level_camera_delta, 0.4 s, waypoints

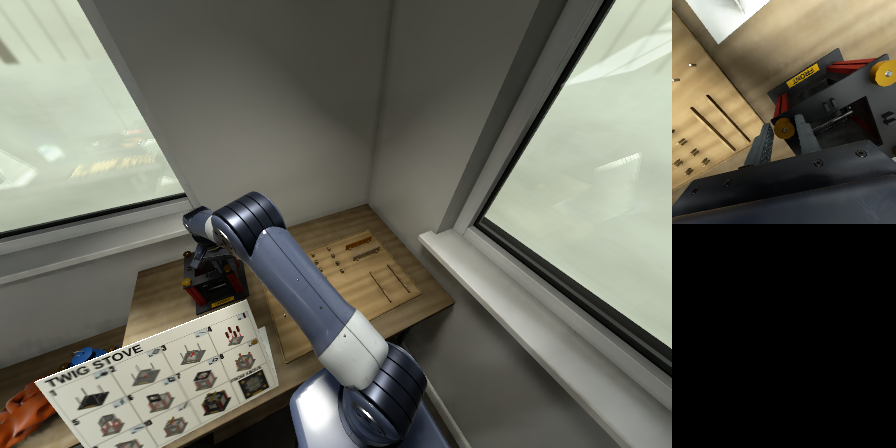R -380 652 464, 0 100 0, -99 0 -17, 33. Base. Camera 813, 0 69 73, 100 0 0

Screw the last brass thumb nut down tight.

R500500500500398500500
